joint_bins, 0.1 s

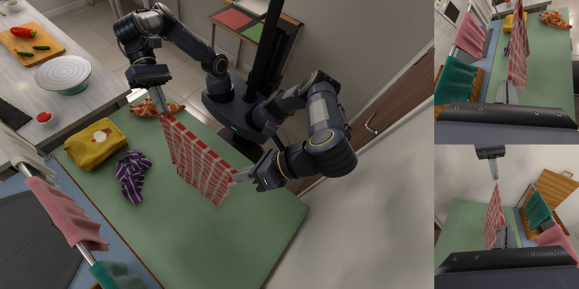R joints 9 37 63 59 -20 63 -60, 562 23 1292, 31 78 -54, 91 -9 39, 2. L joints 6 27 -10 38 23 98 -102, 563 301 1261, 34 -54 -77, -93 -7 -36, 2. Torso joints 496. Base. Camera 773 366 1747, -43 -29 -86, -65 75 7

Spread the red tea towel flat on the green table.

127 130 128 126 128 131 124 5 127 130 127 121 125 132 126 1 128 128 128 128
